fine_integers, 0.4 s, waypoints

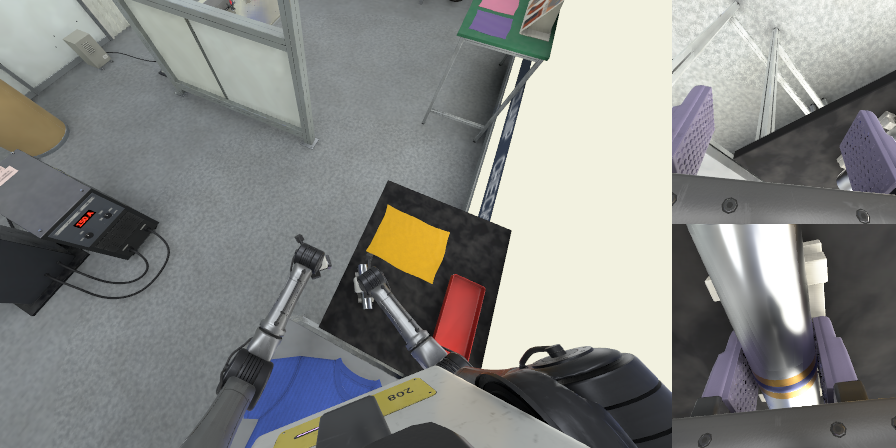R 266 -156 24, 0 0 -100, -23 -97 -1, 41. L 380 11 116, 0 0 -100, 0 -100 0, 94. Base. Camera 213 -18 954, 34 -11 -93, -31 -95 0
26553,-15611,2422,-31148,3694,-35,4096,37952,1142,11645,31415,0,-2,9400,0,0,0

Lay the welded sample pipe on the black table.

28175,-18317,7312,-31246,3573,-12,3102,37953,1144,11642,31411,0,-2,9400,-16,55,0
